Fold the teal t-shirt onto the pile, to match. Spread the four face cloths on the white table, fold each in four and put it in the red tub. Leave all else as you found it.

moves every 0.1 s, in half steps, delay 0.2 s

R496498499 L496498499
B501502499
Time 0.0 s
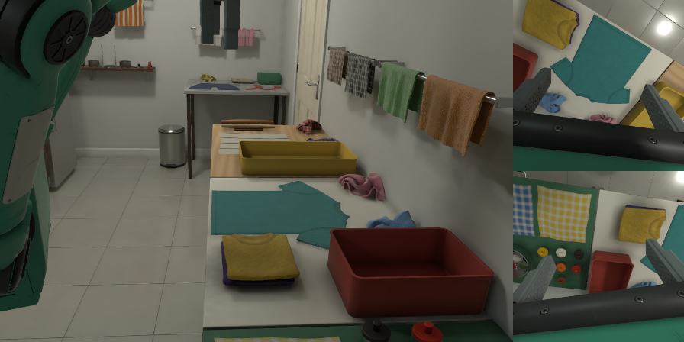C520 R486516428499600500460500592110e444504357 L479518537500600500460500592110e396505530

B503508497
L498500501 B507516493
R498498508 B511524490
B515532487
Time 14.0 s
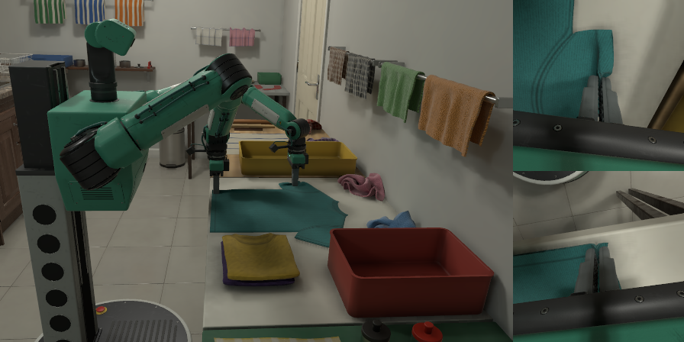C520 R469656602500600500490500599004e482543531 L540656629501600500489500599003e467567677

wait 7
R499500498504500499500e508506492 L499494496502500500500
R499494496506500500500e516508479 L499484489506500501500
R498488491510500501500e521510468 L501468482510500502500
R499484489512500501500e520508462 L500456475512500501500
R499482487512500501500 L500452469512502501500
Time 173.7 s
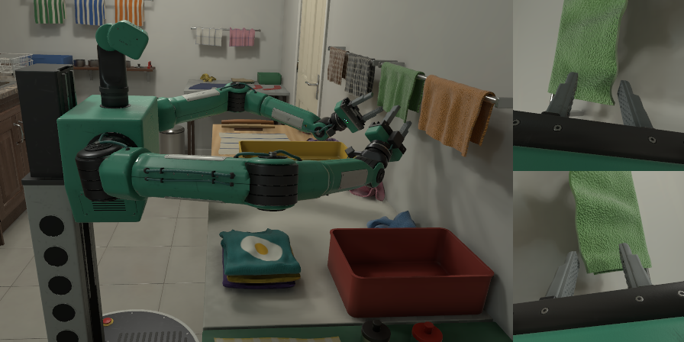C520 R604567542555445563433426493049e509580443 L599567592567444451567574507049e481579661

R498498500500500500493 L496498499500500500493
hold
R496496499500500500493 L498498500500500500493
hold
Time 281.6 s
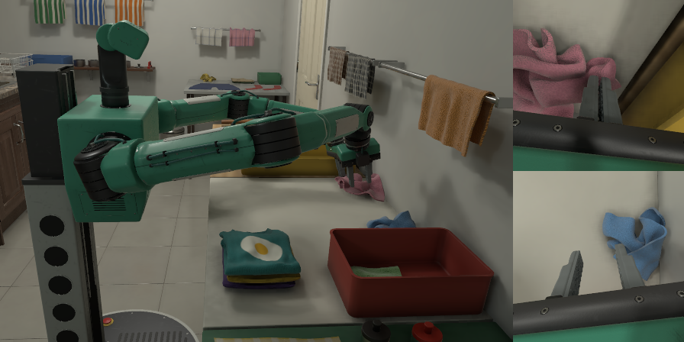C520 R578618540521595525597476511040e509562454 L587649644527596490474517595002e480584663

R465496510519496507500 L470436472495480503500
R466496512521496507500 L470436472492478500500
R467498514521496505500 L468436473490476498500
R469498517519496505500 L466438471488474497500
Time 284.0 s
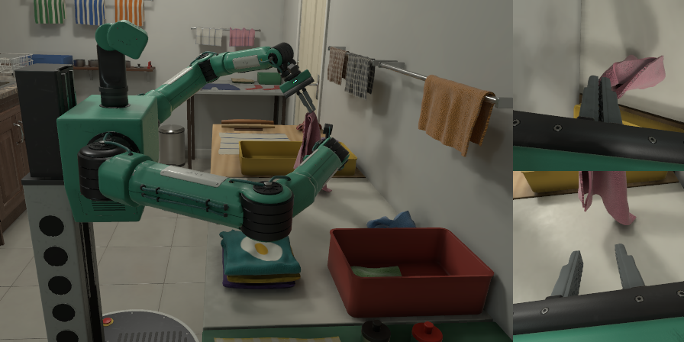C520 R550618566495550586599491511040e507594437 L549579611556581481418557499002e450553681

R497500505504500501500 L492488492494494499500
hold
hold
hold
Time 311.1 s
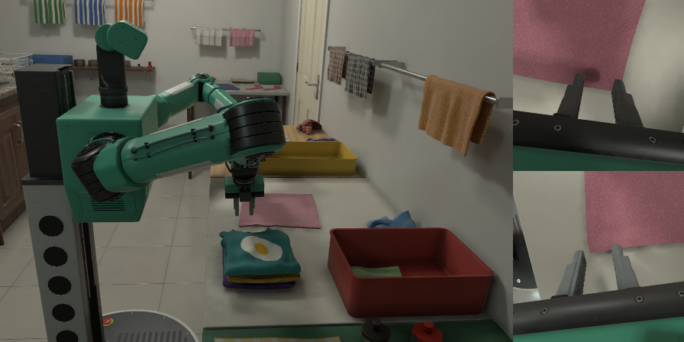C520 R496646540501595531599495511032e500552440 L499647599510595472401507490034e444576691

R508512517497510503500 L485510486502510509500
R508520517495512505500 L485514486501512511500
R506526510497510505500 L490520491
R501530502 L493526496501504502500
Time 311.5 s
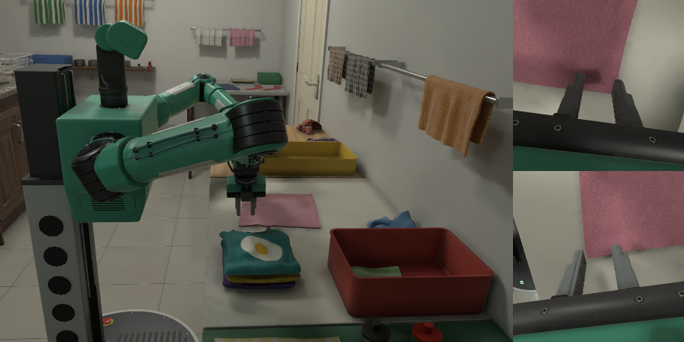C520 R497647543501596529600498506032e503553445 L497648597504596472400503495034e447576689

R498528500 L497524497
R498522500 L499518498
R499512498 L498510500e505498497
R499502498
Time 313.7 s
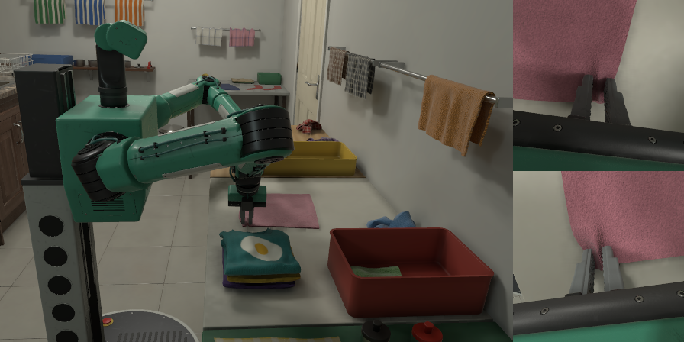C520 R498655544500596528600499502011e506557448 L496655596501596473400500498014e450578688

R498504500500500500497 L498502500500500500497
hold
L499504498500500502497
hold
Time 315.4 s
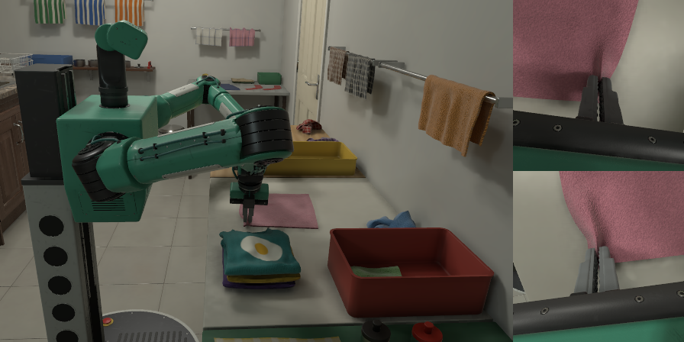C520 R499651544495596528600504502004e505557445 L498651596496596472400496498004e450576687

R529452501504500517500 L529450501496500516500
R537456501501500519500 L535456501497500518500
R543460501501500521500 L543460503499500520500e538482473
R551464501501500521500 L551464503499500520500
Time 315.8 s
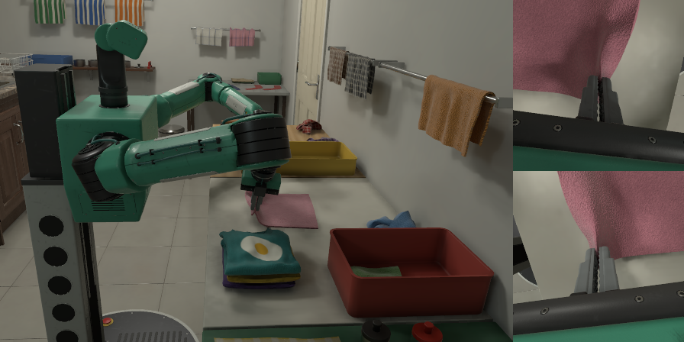C520 R505641545484594530599516503004e504560441 L504641596486594469401484498004e454574685

R555470502499500518500 L555468502501500519500
R557478502499500518500e513520520 L557478502501500519500
R557486504499500520500e516522527 L557486504499500520500
R557502504499500520500 L557500504499498520500
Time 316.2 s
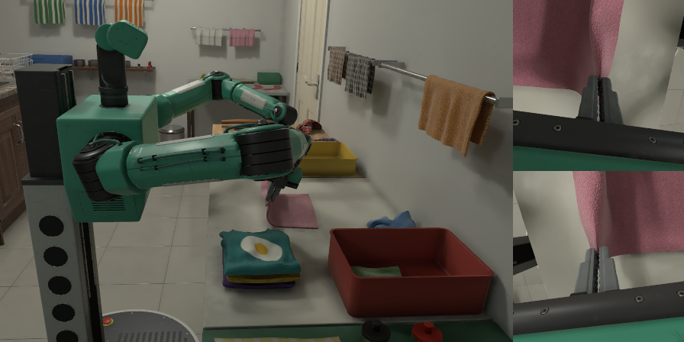C520 R517635545470591530595531503004e506564442 L516634597472591469405470498003e464571677

R557514502499500520500 L557512502501500521500
R555524502501500521500 L555524502501500521500
R555530502501500521500 L555530502501500521500
R549536502499500520500 L551536503501500521500
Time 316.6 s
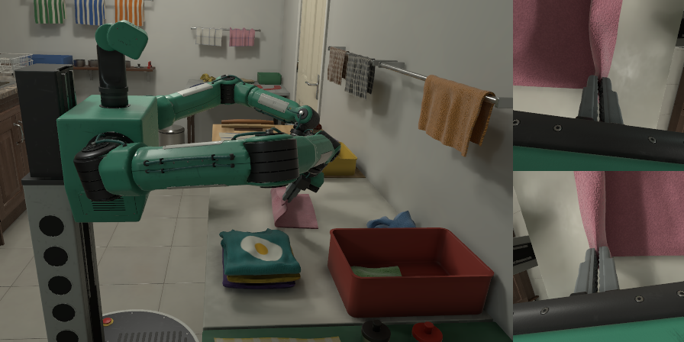C520 R530637546456585530589545503004e510572449 L528637598458585468411455498003e475575668

R545538503499500518500 L545538503499500518500
R537540501500500515500 L536540503500500515500e543530443
R531540500499500512500 L531538502501500513500
R523534500499500510500 L523532500501500511500
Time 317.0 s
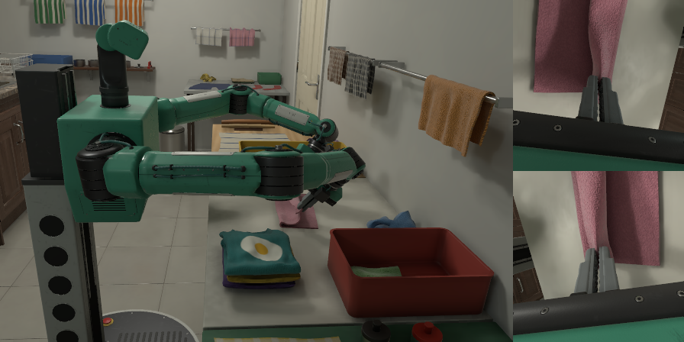C520 R540645546445578529582557503004e514583459 L539645599447578468418443498003e485581656

R515526500500500508500 L515526500500500506500
R506514500 L506512500
L500502500
hold
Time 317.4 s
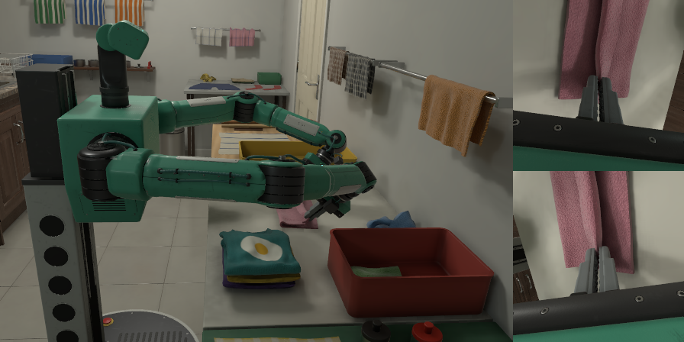C520 R544651546440574529578562503004e515588464 L543651599443575468421439498003e489586650

L498498500500500502500
hold
hold
R496494499499502498524 L496496499500500498524
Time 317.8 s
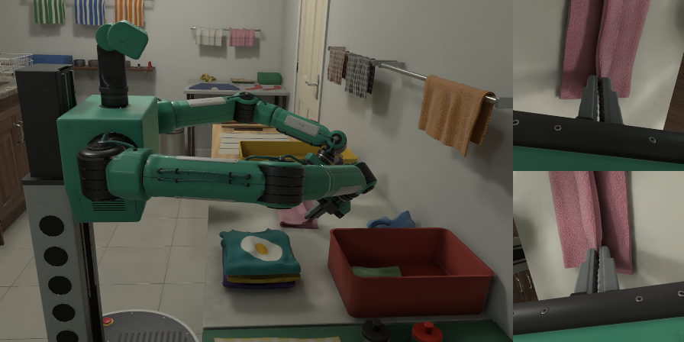C520 R544651546440575529578562503004e515588464 L543651599442575468421438498003e489586650

R496492499499502496500 L496494499501500496500
R496492499
R498496500500500498500
L498498500
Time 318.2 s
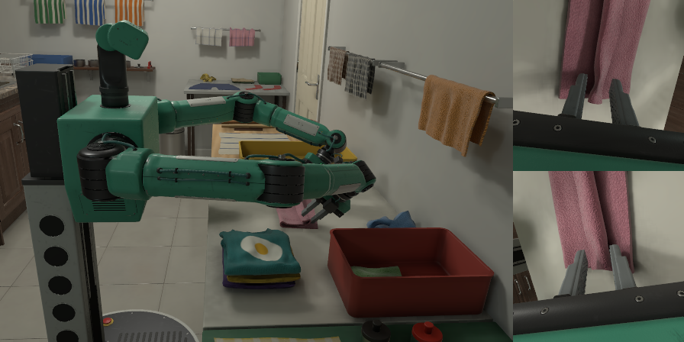C520 R544650547442576529580561502028e515587463 L543650599443576468420440498027e489585650

hold
hold
hold
R509498498501500496500 L511500499500500494500
R523500500501500490500 L523500500499500489500
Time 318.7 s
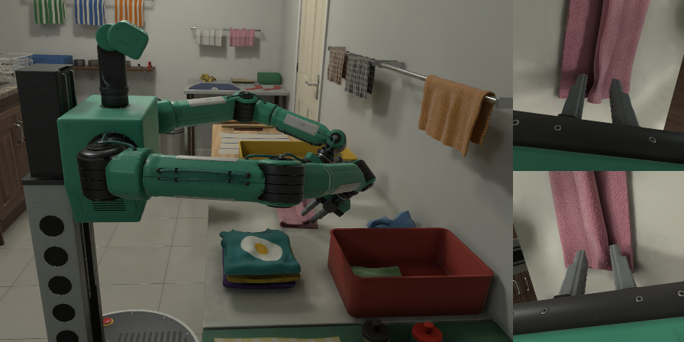C520 R544650547442576529580560502028e515587463 L543650599443576468420440498027e489585650

R533500500502500486500e500488516 L533498500500500485500
R535498499501500482500e500484515 L537496499501498482500
R532488496500500477500e501484504 L533488500502500476500
R524480494498500475500e498476493 L524480504503500474500
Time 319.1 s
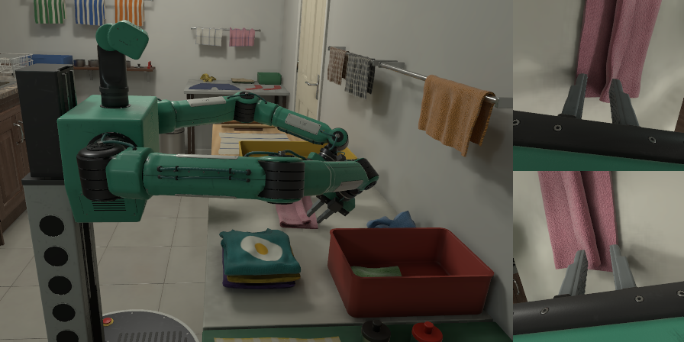C520 R551650547450581530585552502028e515584465 L549650600451581468415448498027e490585649

R516468494499500473500 L515468506503500474500
R506464493499500473500 L506464508503502472500
R498462491497500472500 L496460507503502472500
R488462489497498472500 L488462507503500474500
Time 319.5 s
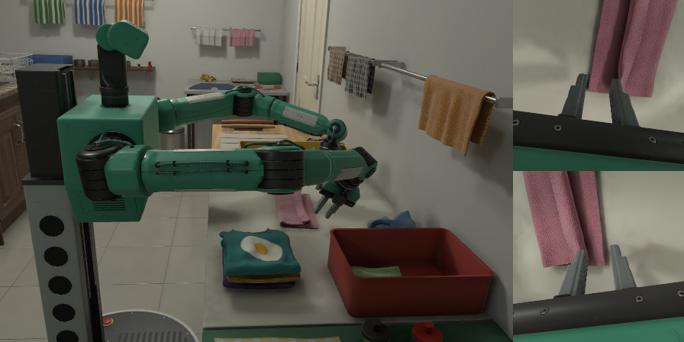C520 R555645545466589529594535502028e513577460 L554645601468590470406466498027e486579654

R480462489498498475500 L480462507504500474500
R474464489498500477500 L473464508504500476500
R475470492496500483500 L474470506503500482500
R479478495497500487500 L478478505501500488500
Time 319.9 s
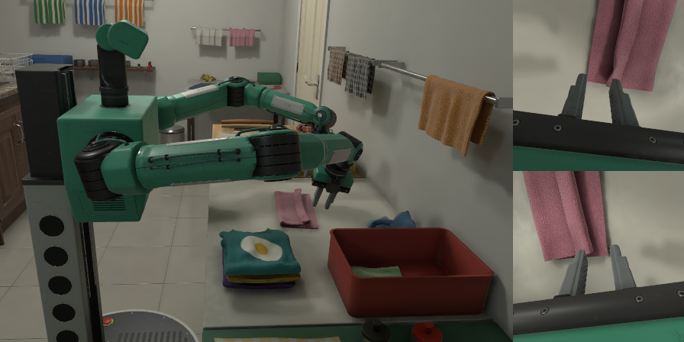C520 R551637543484595527599516502028e510567453 L550637603486595473401484497027e477572664

R488488497
R495496497 L496496499500500498500
hold
hold
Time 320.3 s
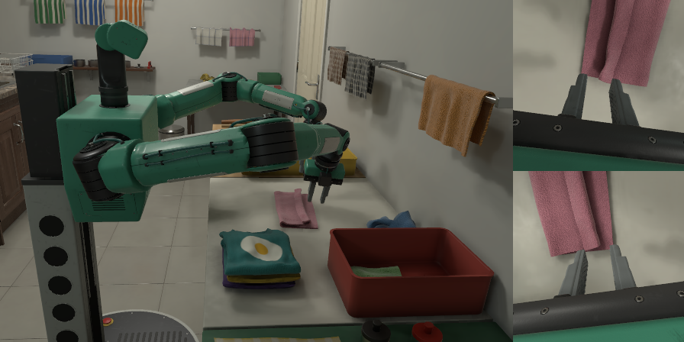C520 R549635543489596525599511502028e508563450 L548635603491596473401490497027e474570668

R485498509500500498493 L484500490500500498493
R473502518501500496500 L472504480e495494503
R459508525501498494493 L462508472499500496493
R454514527502500492500 L456512464500500494500
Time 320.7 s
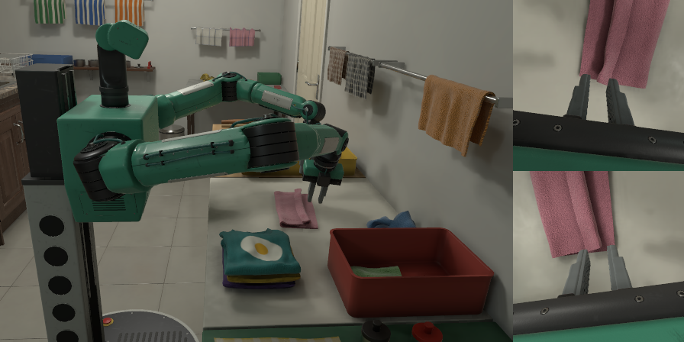C520 R546635545490596526600509502021e508562450 L545635601492596474400491497020e473569669

R456520528502500492494 L456522464500502494495
R461526525502500492500e502494515 L460528469498502491500
R471532517502500492497 L471534478498500491497
R481534510502500492500 L481536487500500494500
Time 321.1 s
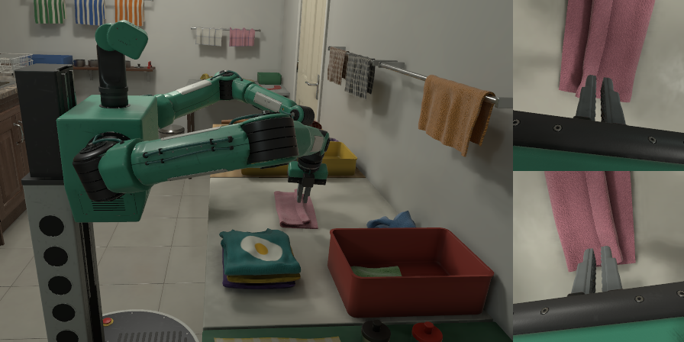C520 R538640550496596527600504502008e508561452 L536640594497596473400497498007e470570671

R491540504 L491540494
R496542501 L497540497
R498538500 L499536498
R499528498 L498528500e507512496
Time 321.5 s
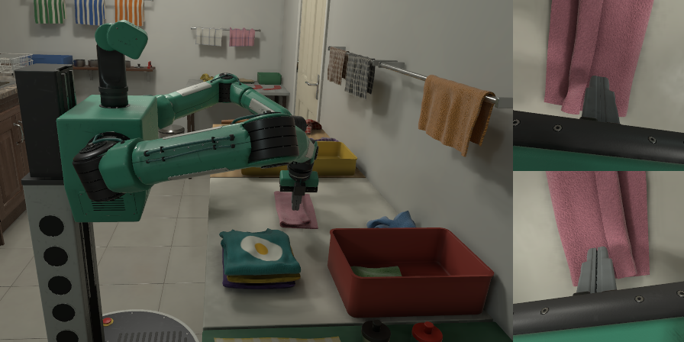C520 R535648552499596528600500502000e509563454 L534649593500596473400499498000e470573672

R499514498 L498514500e505504495
Le502504499
L499498498
hold
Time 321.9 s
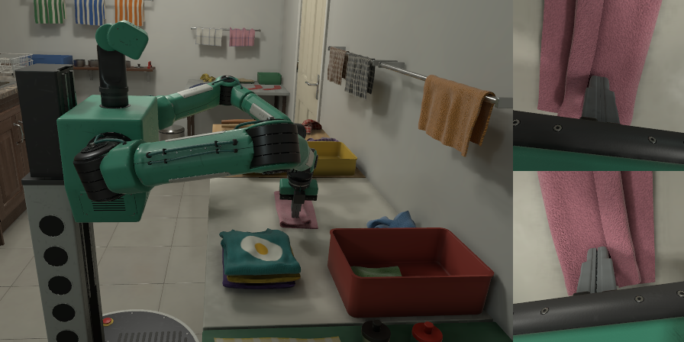C520 R535652552499596528600500502000e510565454 L534653593500596473400499498000e471574672

hold
hold
R506500500 L507498498499500498500
R516502500500500498500 L519500499
R529502499 L532500498
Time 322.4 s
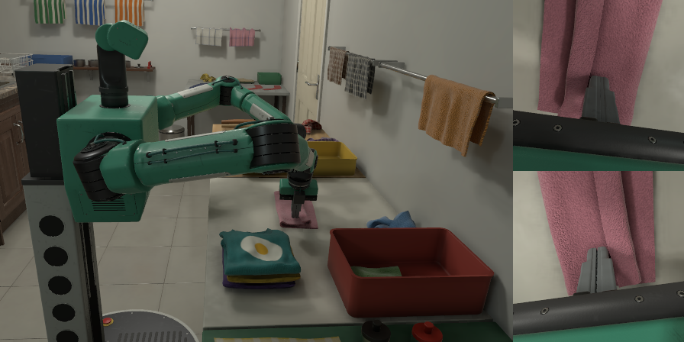C520 R535652552499596528600500502000e510565454 L534653593500596473400499498000e471575672

R539500500 L540500498
R546498499 L546498499e525504473
R549498500 L549498500e528506470
R548498500 L548496500e526508471
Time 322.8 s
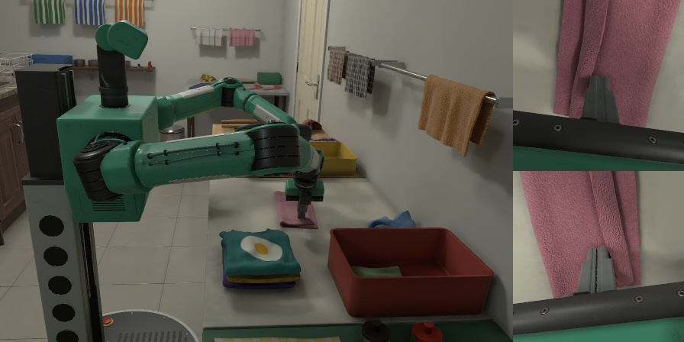C520 R543653552500596528600500502000e511568456 L542653593500596472400500498000e475576668

R546494499 L546494499e523508473
R539480500 L539480500e519500476
R531464500 L531464500
R517456498 L516456502
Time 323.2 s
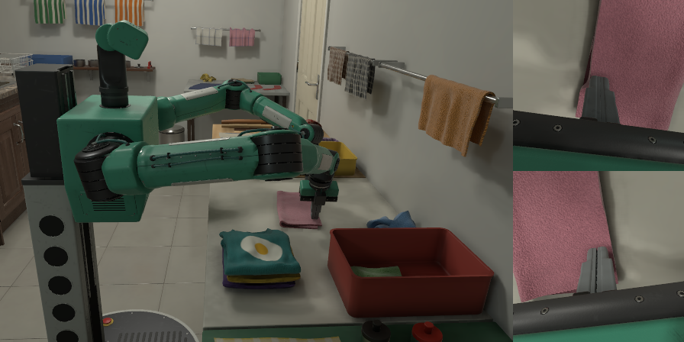C520 R553652552499596528600500502000e512571459 L552652593500596472400500498000e480576663

R502456499 L500456506
R490458498e496476501 L490458514
R484462498 L483460518
R482468499 L479468519
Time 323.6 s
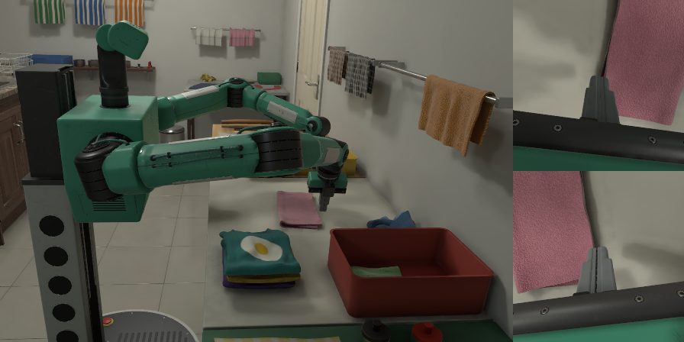C520 R556644552500596528600500502000e511566459 L555644594501596472400500498000e479573663

R482476499 L480478515
R488488499 L488486507
hold
hold
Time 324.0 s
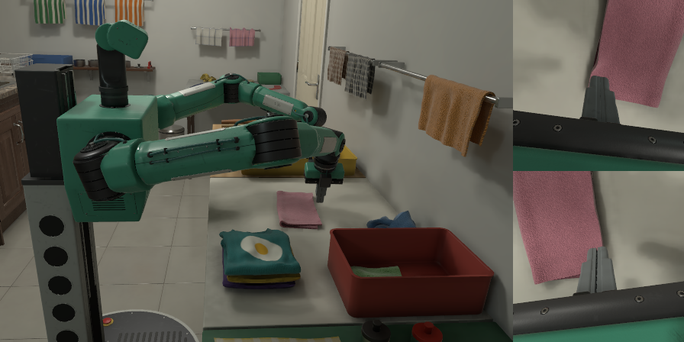C520 R553638552500596528600500502000e510563457 L551638598501596472400500498000e475571666

hold
hold
hold
R494496499500506500540 L498498500502494500540
R490496499500514500540 L498498500501488502540
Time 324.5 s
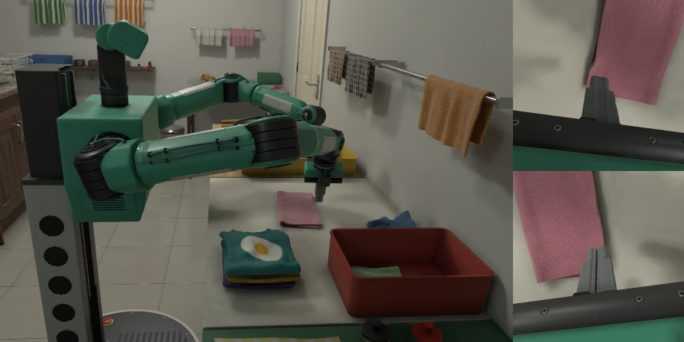C520 R553638552500596528600500502000e510563457 L551638598501596472400500498000e475571666

R487494501500520498538 L498496501503482505540
R485494502502526499500 L498496501504476507526
R483496504502530499500 L498496501506474510500
R480496505503532497500 L498496501506472510500
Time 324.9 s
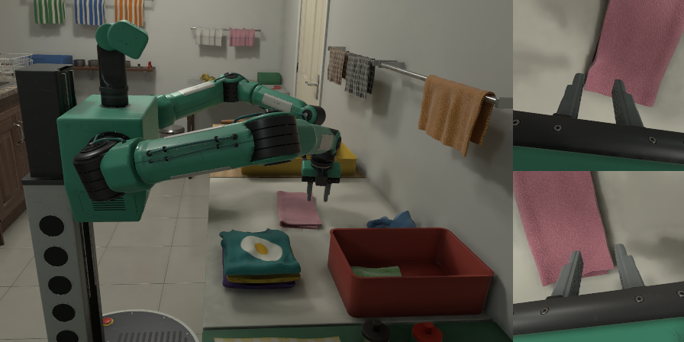C520 R551637553503596528600499491046e509560457 L551638598501597474401498488049e475569666

R479496511503534497500 L496498501506470508500
R480496513500534498500 L496498499506470508500
R481496518500532498500 L496496499506470510500e508486484
R481496518502532499500e492468533 L496496501506470510500
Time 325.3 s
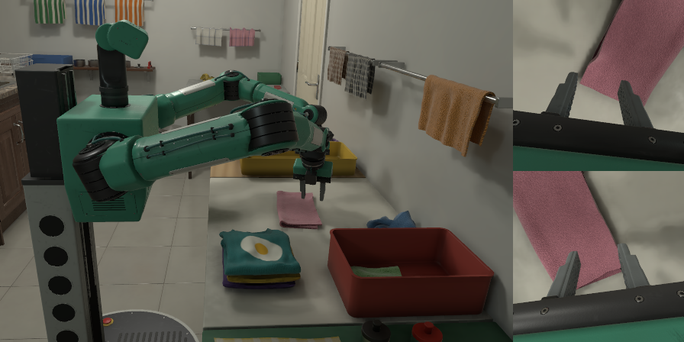C520 R547637555512595528594497467046e507553459 L551638599499598478406492467049e476567664

R481496520502532499500 L496496499506470510500
R480496522502534499500 L496498499506470510500
R480498524502534499500 L496498499506470510500
R481498526503532497500 L496498499506472508500
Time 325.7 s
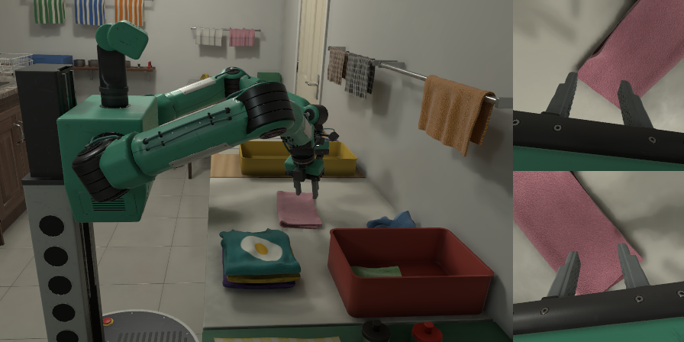C520 R543636559520595525584497445046e504546466 L551637599496598482417487446049e477564661

R481500526501532496500 L496498499506472508500
R480498528500534498500 L494498499506470510500
R480498530502534499500 L494498499506470510500
R482498530502534499500 L496498499506470510500
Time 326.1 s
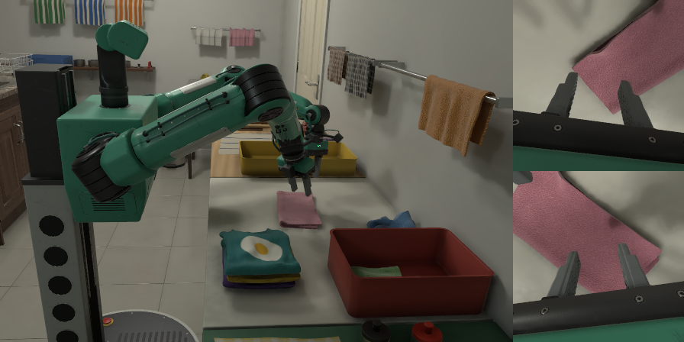C520 R540636565528594520568496427046e502539476 L550637599494599485431485429049e479563659

R482498530502532499500 L496498499506470510500
R482498530502532499500 L494498499506472508500e508490484
R481500532501532496500 L495498497506472508500
R483502535501530496500 L495500497509470506500
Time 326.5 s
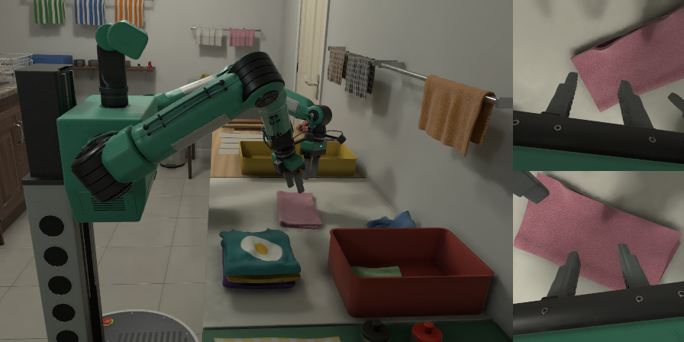C520 R536636572533593514548497412046e498536488 L550637599489599487450484415049e480561657

R484506539502528499500 L495506497511468505500
R483514543504526499500e498520555 L496512493511470505500
R481522549504524499500e512544551 L495520488511470505500
R482526555503524497500e524564545 L495526488512470503500
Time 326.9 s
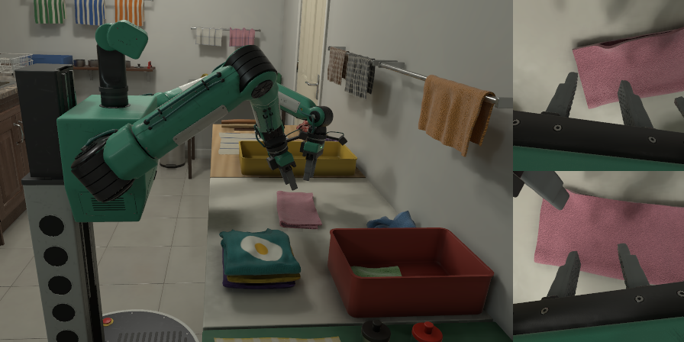C520 R533637580537592508527497404046e496536501 L549638599487599492471488405049e481559653

R484528556503524497500e526572544 L494526490512472503500
R485526552502522499500e517564546 L494524490512474503500
R487520542502516499500e511554536 L494520490510478502500
R490514531502512499500e511546523 L494514492506484501500
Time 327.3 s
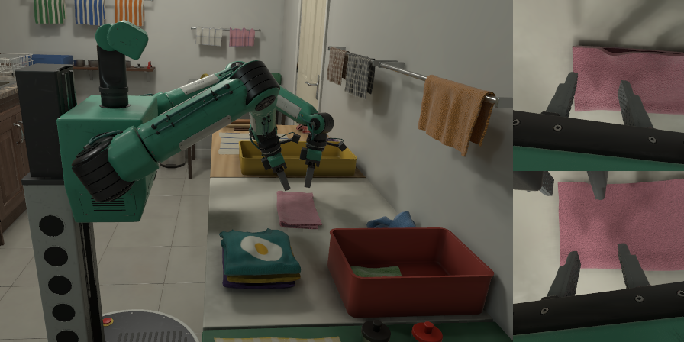C520 R530643592540592503509499400046e500549511 L548644597485599497492496400049e484559649

R494506515e510532511 L495506495
R497500503
L499498498
hold
